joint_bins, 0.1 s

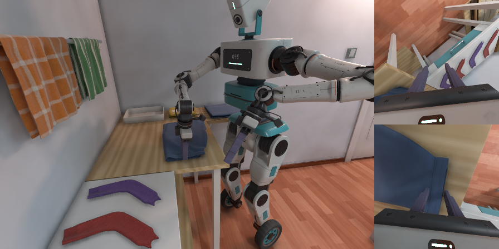R joints 69 -3 -91 65 67 -90 87, 466 17 805, 1 -17 -98, 31 94 -16, 50. L joints 43 82 -66 140 37 -63 21, 413 298 915, 57 -2 -82, 62 67 41, 55. Torso joints 397. Base. Camera 805 778 1322, -40 -83 -40, -89 46 -6

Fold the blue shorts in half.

127 128 128 127 127 129 128 99 128 128 128 128 128 128 128 110 128 128 128 128
